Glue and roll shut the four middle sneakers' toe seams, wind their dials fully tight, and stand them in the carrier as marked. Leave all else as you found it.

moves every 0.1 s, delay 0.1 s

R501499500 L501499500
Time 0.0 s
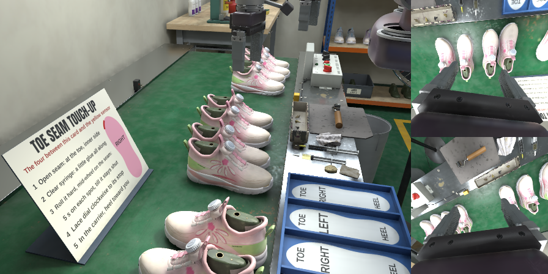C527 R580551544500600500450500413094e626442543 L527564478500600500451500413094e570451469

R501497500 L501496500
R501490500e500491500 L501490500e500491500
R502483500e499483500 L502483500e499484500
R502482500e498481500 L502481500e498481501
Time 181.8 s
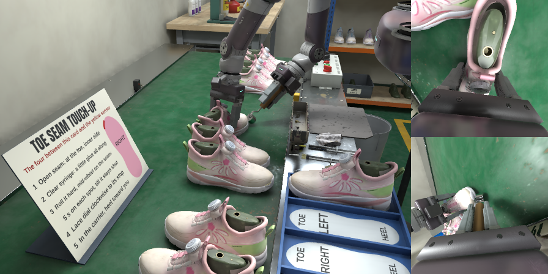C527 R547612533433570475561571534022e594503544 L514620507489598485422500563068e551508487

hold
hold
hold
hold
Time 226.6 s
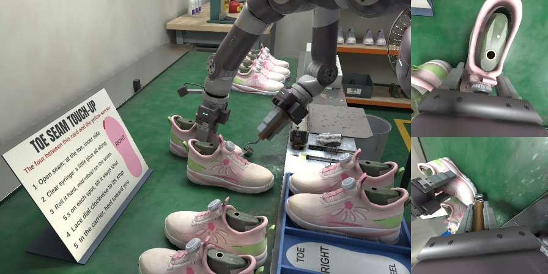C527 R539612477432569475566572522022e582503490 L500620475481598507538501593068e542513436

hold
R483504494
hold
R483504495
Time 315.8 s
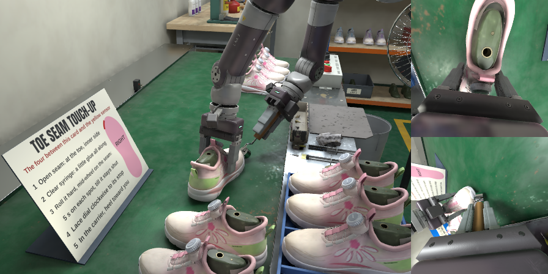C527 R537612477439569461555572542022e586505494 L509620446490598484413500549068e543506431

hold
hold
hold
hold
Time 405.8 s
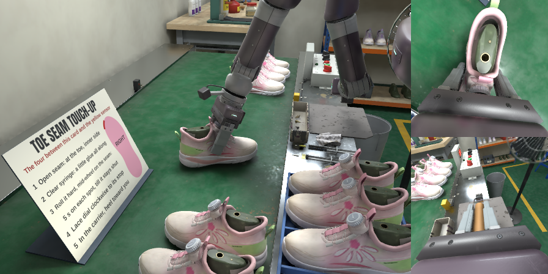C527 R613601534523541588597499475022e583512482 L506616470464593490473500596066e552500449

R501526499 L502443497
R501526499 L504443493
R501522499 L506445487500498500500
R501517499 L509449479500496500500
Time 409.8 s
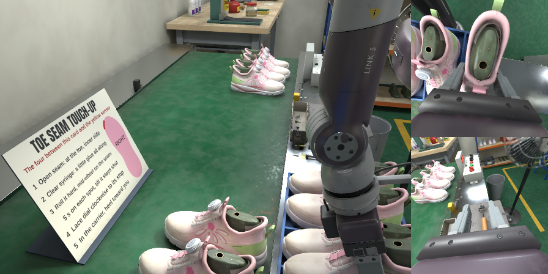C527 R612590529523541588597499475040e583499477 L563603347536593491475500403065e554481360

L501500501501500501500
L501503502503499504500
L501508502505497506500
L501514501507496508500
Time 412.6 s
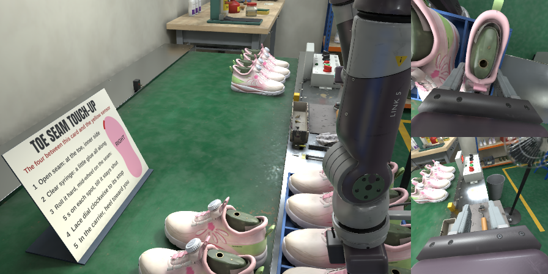C527 R612590529523541588597499475040e583499477 L563615348526597501480507402065e555490353

hold
hold
L501497501
hold
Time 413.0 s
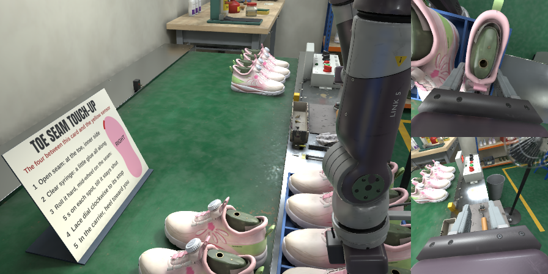C527 R612590529523541588597499475040e583499477 L563615348525597501480507402065e555490353

hold
hold
hold
L501499500500500500517
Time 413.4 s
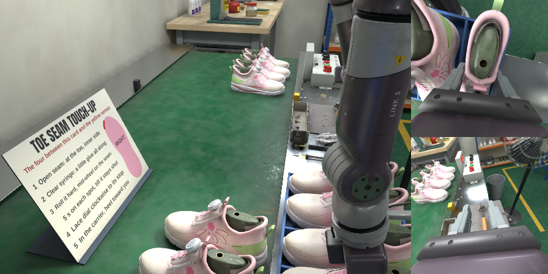C527 R612590529523541588597499475040e583499477 L563615348526597501480507402065e555489353

hold
hold
hold
L501497501
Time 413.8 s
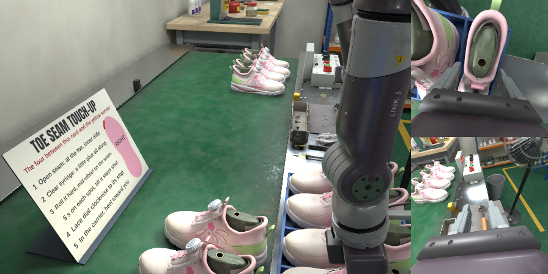C527 R612590529523541588597499475040e583499477 L563615347526597501480507402082e555490353

L500493501
L499483501
L498471501501500501500
L497460501
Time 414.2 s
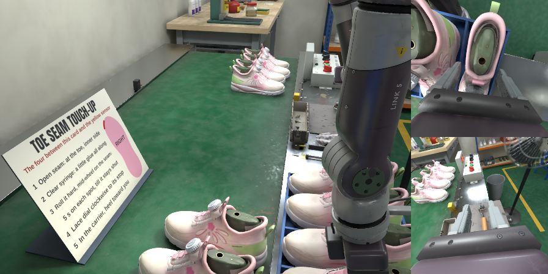C527 R612590529523541588597499475040e583499477 L562610348525597501480507402082e556483354

L498453501
L500451501
L501451501
L502458501
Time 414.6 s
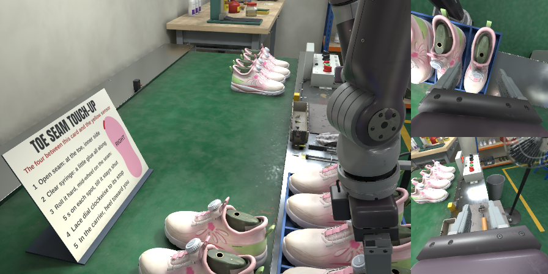C527 R612590529523541588597499475040e583499477 L561591348524597501480506402082e561465358

L502470501
L501482500
hold
L501498500500500499500
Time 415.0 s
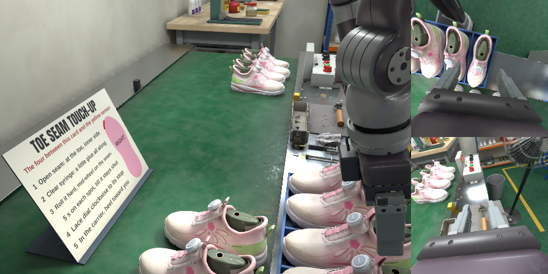C527 R612590529523541588597499475040e583499477 L561580347524597502480507402082e564458361

hold
hold
hold
hold
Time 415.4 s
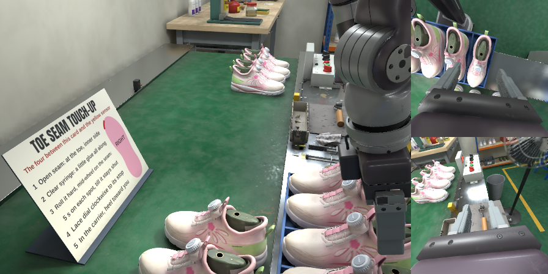C527 R612590529523541588597499475040e583499477 L561580347525597502480507402082e564458361

L501499501
hold
hold
hold
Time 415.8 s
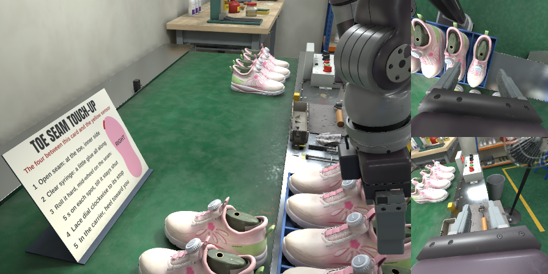C527 R612590529523541588597499475040e583499477 L561580347525597502480507402082e564458361

hold
hold
hold
hold
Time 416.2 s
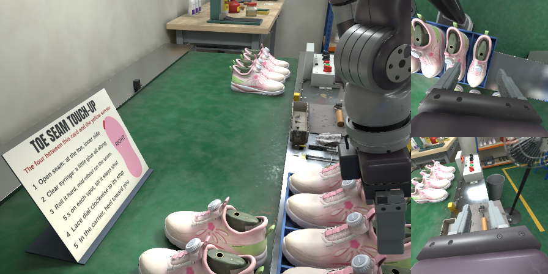C527 R612590529523541588597499475040e583499477 L561580347525597502480507402082e564458361

hold
hold
hold
hold
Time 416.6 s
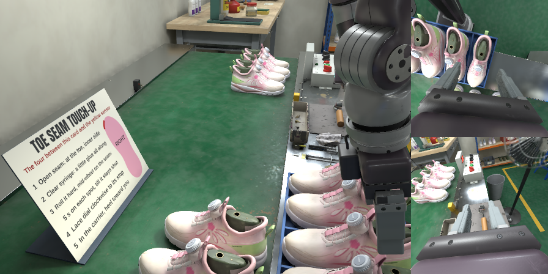C527 R612590529523541588597499475040e583499477 L561580347525597502480507402082e564458361

done
